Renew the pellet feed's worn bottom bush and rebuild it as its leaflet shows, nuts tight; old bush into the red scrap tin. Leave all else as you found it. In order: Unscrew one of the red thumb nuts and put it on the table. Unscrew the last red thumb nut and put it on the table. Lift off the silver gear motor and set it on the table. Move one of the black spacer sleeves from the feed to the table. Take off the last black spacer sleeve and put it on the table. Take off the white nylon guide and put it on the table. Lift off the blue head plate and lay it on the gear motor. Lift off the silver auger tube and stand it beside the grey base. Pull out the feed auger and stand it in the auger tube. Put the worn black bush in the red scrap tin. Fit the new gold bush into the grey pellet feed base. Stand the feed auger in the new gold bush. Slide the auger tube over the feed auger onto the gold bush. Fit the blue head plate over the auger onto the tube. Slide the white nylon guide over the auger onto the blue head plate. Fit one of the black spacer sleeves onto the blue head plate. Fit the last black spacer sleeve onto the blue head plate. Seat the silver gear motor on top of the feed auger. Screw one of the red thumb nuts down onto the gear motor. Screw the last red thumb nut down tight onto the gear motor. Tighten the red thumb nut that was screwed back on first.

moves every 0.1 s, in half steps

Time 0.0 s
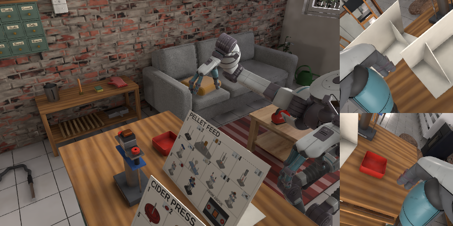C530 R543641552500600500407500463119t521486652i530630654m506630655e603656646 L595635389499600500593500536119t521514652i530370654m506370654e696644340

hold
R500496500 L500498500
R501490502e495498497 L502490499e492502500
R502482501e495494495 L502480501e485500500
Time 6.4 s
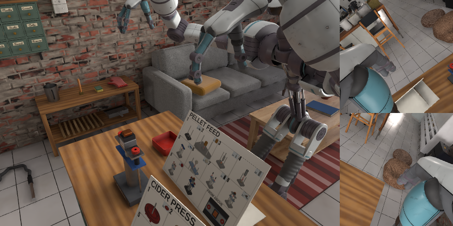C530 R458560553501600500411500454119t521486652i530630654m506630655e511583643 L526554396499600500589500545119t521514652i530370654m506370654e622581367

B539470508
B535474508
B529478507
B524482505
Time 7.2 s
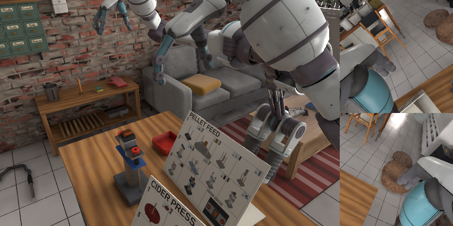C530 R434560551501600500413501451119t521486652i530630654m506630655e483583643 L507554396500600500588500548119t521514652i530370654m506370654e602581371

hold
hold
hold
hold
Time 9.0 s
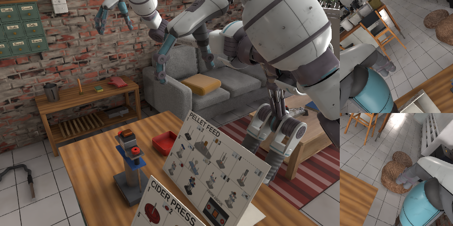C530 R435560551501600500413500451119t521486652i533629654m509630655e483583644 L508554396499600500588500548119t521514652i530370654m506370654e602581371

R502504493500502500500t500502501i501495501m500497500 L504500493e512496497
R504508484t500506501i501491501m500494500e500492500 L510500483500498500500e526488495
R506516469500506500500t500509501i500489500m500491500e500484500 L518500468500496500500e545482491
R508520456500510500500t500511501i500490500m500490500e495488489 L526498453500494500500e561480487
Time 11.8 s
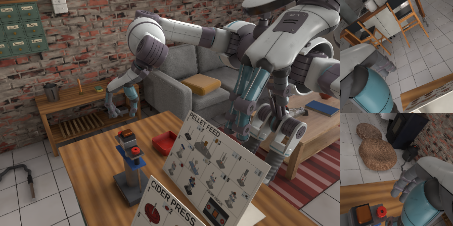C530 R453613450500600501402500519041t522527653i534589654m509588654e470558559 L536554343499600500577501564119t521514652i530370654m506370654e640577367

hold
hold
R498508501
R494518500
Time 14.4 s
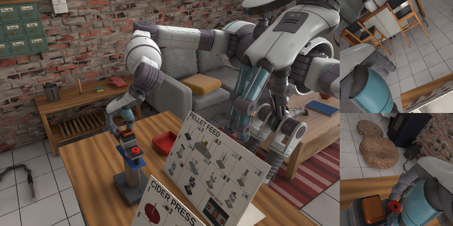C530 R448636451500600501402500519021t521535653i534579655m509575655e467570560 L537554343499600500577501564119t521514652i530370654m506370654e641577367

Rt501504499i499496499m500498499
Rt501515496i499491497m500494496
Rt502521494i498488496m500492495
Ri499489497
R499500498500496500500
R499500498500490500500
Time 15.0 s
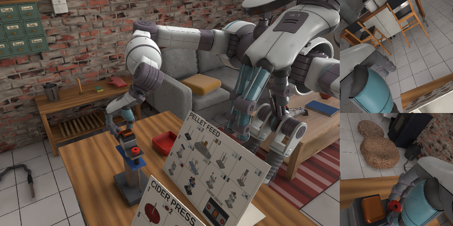C530 R448636451500600501402500517017t521537653i534576655m509574654e467570560 L537554343499600500577501564119t521514652i530370654m506370654e641577367

R499500498500478500500t502520494m499492497
R499500498500464500500t503523493i497488496m499490496
R499500498498456499500t502518495i498490497m499492497
R499500498498454499500
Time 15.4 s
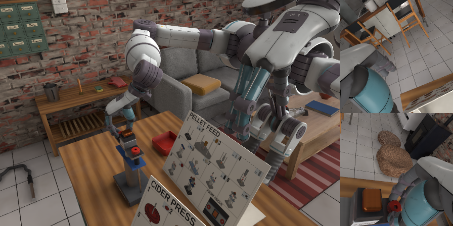C530 R447636451500600500400500492017t521537653i534576655m508574654e466570566 L537554344499600500577501564119t521514652i530370654m506370654e641577367

R500500500500454500500
R500500500500454500500
R501500498499454498500
R502500499498454499500t503518495
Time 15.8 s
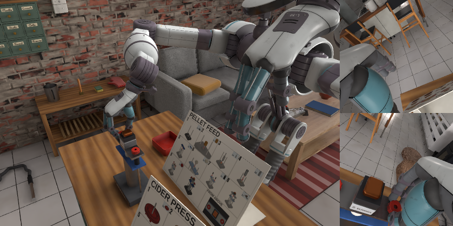C530 R447636451500600501409500460017t520537653i534576655m508574654e465571576 L536554343499600500577501564119t521514652i530370654m506370654e641577367

R502500499498454499500e499504542
R502500499499454498500t504521493i498489496m500491496
R502500499500454500500t504524492i497487495m500490495
R502500499500454500500t503521494i498488496m500491496
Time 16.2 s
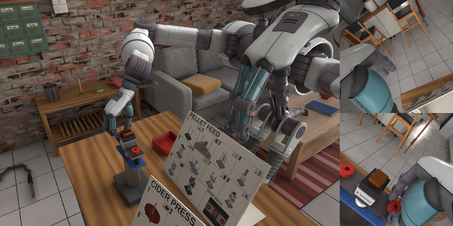C530 R447636451499600501427500432017t521538653i534576654m508574654e465572583 L536554343499600500577501564119t521514652i530370654m506370654e640577367

R502500499499454498500t503519495i498489497
R502500499499454498500t503520494i498488496
R504500499499460498500t504523493i497487496m500490496
R504500501499472498500t504526491i497485495m500488495
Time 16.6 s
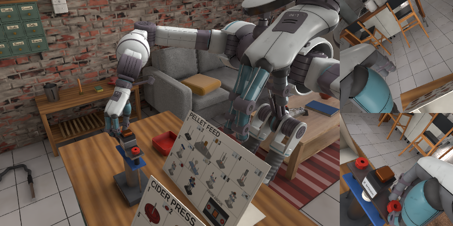C530 R447636451499600501451500413017t521538653i534577655m509574654e465575588 L536554343499600500577501564119t521514652i530370654m506370654e641577367

R502500501499484498500
hold
hold
R504500499500500500500
hold
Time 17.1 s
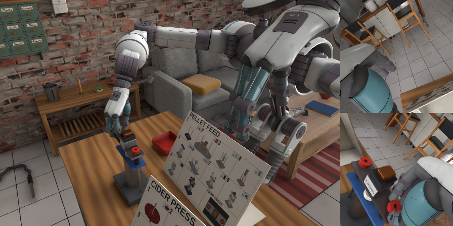C530 R447636451499600500455499411017t521538653i534577655m509574654e465577589 L536554343499600500577501564119t521514652i530370654m506370654e641577367

Rt502513497i499492498m499494498
Rt500501500i500500501m500499500
Rt500499500i500501500m500501500
hold
Rt500500499i500501499m500501499
Rt500499500
Rt501496500i500505500m500505500
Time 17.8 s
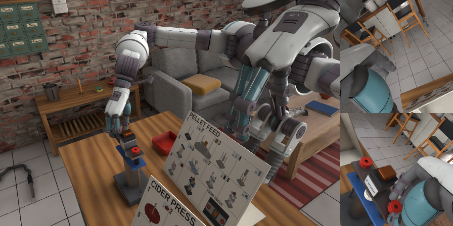C530 R447636451499600500455500411022t520535653i534579655m509577654e465577589 L536554343499600500577501564119t521514652i530370654m506370654e641577367

Rt501491500i500508500m500511500
Rt501489500i500510500m500516500
Rt500489500i500513500m500513500
R500500500t500491500i500515499m500509500
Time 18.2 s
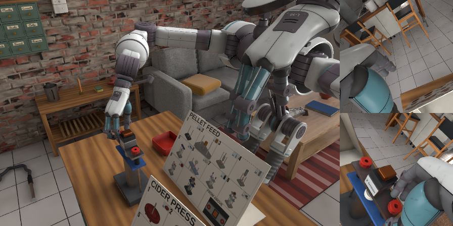C530 R447636451499600500455500411048t521523653i533590654m509594654e465577589 L537553344499600500577501564119t521514652i530370654m506370654e640577367

Rt500495500i500514499
Ri500510499m500501500
Ri500504500
R500500500500504500500i500497501
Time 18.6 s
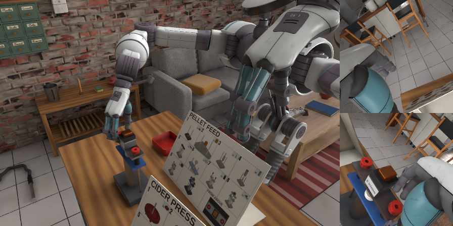C530 R447636450500600500455500411059t521520653i533602654m509596654e465577589 L537554343499600500577501564119t521514652i530370654m506370654e641577367

R498500501500514500500i500494501
R496500499500524500500
R495500497500532500500
R495500497500536500500e501482481
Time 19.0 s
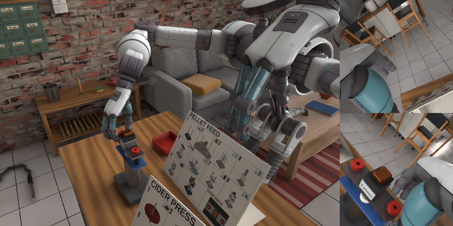C530 R447636450500600500439500421056t521520653i533596654m509596654e465575587 L537554343499600500577501564119t521514652i530370654m506370654e640577367

R495500497500538500500
R495500497500538500500
R495500495500538500500
R493500498501538502500
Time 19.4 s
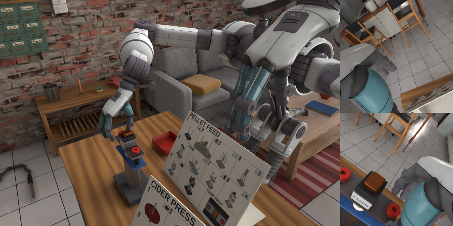C530 R445636450501600499420500440056t521520653i533596654m509596654e465573583 L537554343499600500577501564119t521514652i530370654m506370654e640577367

R493500498501538502500
R493500496502534501500
R493500496502526499500
R490500494500516500500
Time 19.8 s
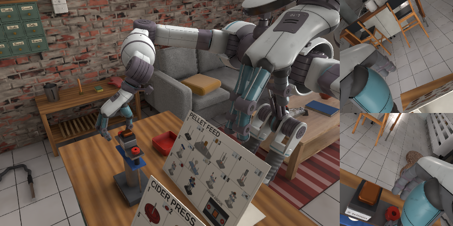C530 R444635449500600500409500459056t521520653i533596654m509596654e465571576 L537554343499600500577501564119t521514652i530370654m506370654e640577367

R488500495
R489502497
Rt501503500
Rt501505500
Rt500507500
Rt500508500
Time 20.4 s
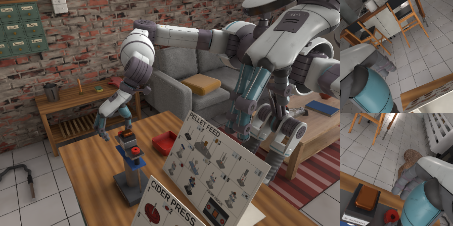C530 R443635449500600500408500461059t521516653i533596654m509596654e465572575 L537554343499600500577501564119t521514652i530370654m506370654e640577367

Rt500509500
R495502504t501509500
R491502507t501510500
R486502510t500510500
R484502511t499511499
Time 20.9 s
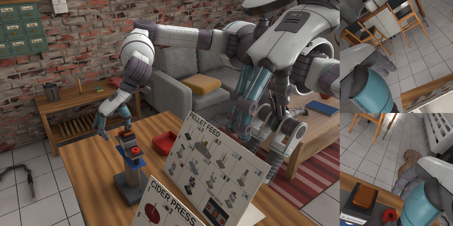C530 R442635450500600500408500461059t523516654i533596654m509596654e465572576 L537553343499600500577501564119t521514652i530370654m506370654e640577367

R482502509t499512499
R481502505t499513499
R482502501t500513499
R483502499t502511499
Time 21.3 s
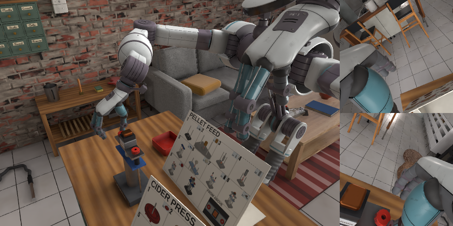C530 R439635452500600500408500461053t518523653i533596654m509596654e465572578 L536553344499600500577501564119t521514652i530370654m506370654e640577367

R486502496t504509499
R488500493t505506499
R489500491t505503500
R489500491t505500500
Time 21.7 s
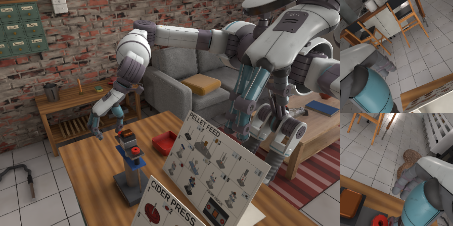C530 R436636451500600500408500461047t520528652i533596654m509596654e465572577 L537553344499600500577501564119t521514652i530370654m506370654e640577367

R491500490t505498500
R490500488t505497500e502490485
R494500487t504496501e502490485
R498500484t504495501e501498487
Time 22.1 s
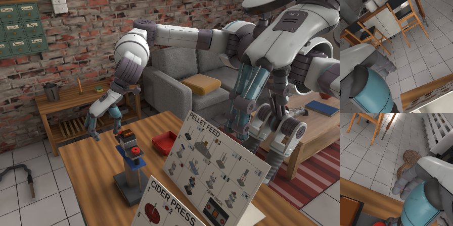C530 R434635449500600500408500461050t521526653i533596654m509596654e465571575 L536553344499600500577501564119t521514652i530370654m506370654e641577367

R502502485t503495501
R503502482t504494501
R505500482t504493501
R508502483t504493501
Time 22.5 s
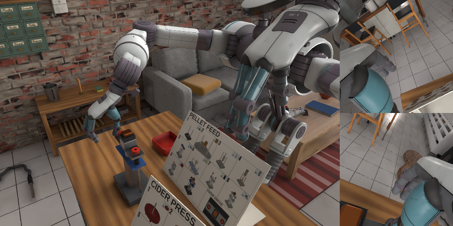C530 R433635446500600500408500461051t521524653i533596654m509596654e465572572 L536554344499600500577501564119t521514652i530370654m506370654e640577367

R511502487t504492500
R513502486
R515502487t504490501
R518502489t503489501
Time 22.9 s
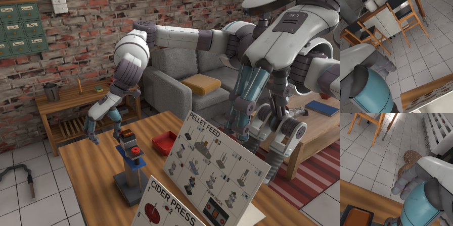C530 R435635444500600500408500461051t524525653i533596654m509596654e466572570 L536554343499600500577501564119t521514652i530370654m506370654e640577367

R518502491t502488501
R519502495t500488501
R516502500t498488500
R515502502t496490500
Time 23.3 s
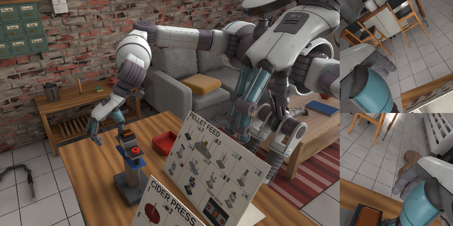C530 R438635442500600499408500461057t527518654i533596654m509596654e466571569 L537554343499600500577501564119t521514652i530370654m506370654e640577367

R516502504t494491500
R516500506t493494500
R513500509t493497500
R511500509t493499500
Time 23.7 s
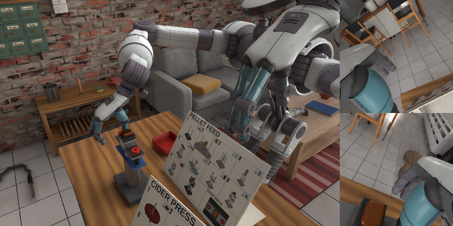C530 R440635443500600499408500461062t524514654i533596654m509596654e466571569 L537554343499600500577501564119t521514652i530370654m506370654e640577367

R510500512502498499500t493501499
R508500512t493502499
R506500515t494504499
R504500515t494504499
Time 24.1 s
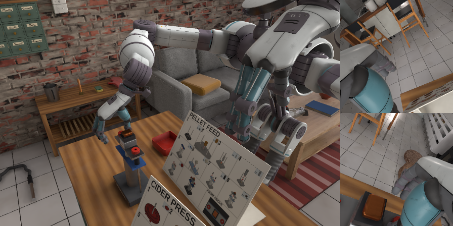C530 R442635445500600500408500461061t522515653i533596654m509596654e466571571 L537554343499600500577501564119t521514652i530370654m506370654e640577367

R500500516t494505499
R499500517t494506499
R497500518t495507500
R494500516t496508500
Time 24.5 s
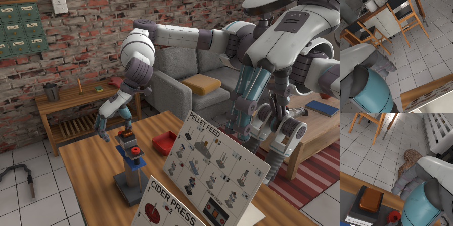C530 R443635448500600500408500461059t519516653i533596654m509596654e466571573 L537554343499600500577501564119t521514652i530370654m506370654e640577367

R490500515t497508500
R489500513t498509499
R488500510t499509499
R488500508t501509499
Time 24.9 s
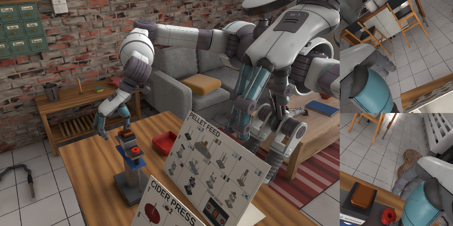C530 R441635450500600500408500461057t517518653i533596654m509596654e465571576 L537553344499600500577501564119t521514652i530370654m506370654e640577367

R485500506t502509499
R485500504t503509499
R484500502t504508500
R485500500t505507500
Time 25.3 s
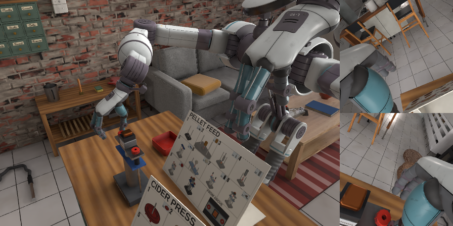C530 R438635452500600500408500461053t518522653i533596654m509596654e465571577 L537553344499600500577501564119t521514652i530370654m506370654e640577367

R486500496t505506500
R486500494t505504500
R488500493t506503500
R489500491t506502500
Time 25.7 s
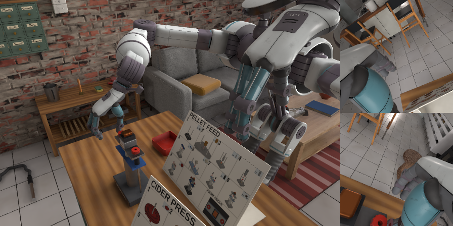C530 R436635451500600500408500460051t520524653i533596654m509596654e465572577 L536554344499600500577501564119t521514652i530370654m506370654e640577367

R493500490t505501500
R492500488t505500500
R496502487t505499500
R498502484t505497501
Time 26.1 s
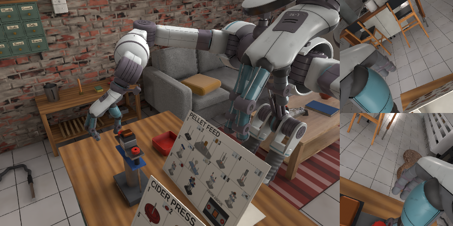C530 R434635449500600500408500460050t521525653i533596654m509596654e465572575 L536553344499600500577501564119t521514652i530370654m506370654e640577367

R500502484
R501502483t505495501
R505502482
R508500483t505494500
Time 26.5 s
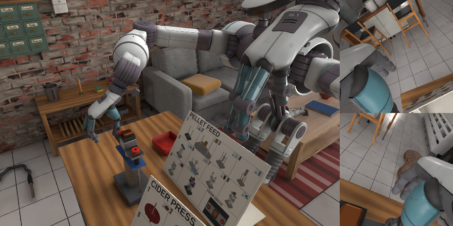C530 R433635446500600500408500460051t521525653i533596654m509596654e465572572 L536554344499600500577501564119t521514652i530370654m506370654e640577367

R510500485
R513502486t504492501
R515502487t503491501
R516502489t502490501
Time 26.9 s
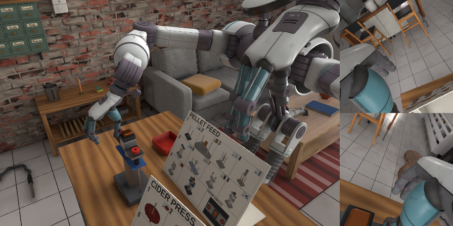C530 R435635443500600500408500461051t525524653i533596654m509596654e466572570 L536554343499600500577501564119t521514652i530370654m506370654e640577367

R517502493t500489501
R515502496
R516502500t497489500
R517500501t495490500
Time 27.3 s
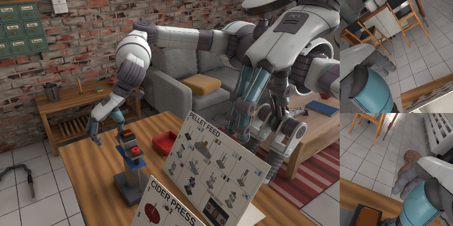C530 R438635442500600500408500461056t527520654i533596654m509596654e466572568 L537554343499600500577501564119t521514652i530370654m506370654e640577367

R516500504t494491500
R514500506t493493499
R513500509t492496499
R511500511t493499499
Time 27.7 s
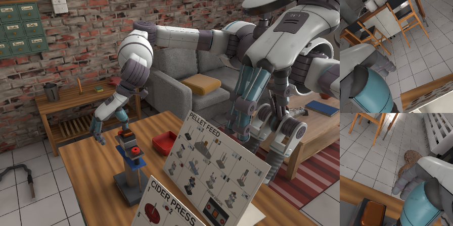C530 R441635443500600500408500461061t524514653i533596654m509596654e466572569 L537554343499600500577501564119t521514652i530370654m506370654e640577367

R510500512t493501500
R508500514t493502500
R506500515t493503500
R502500516t493503499e500492516
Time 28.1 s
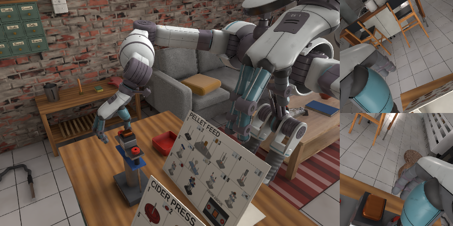C530 R443635445500600500408500461060t521515654i533596654m509596654e466571571 L537554343499600500577501564119t521514652i530370654m506370654e640577367

R500502516t494504499
R499500517t495506499
R496502516t496507499
R494500514t497507500
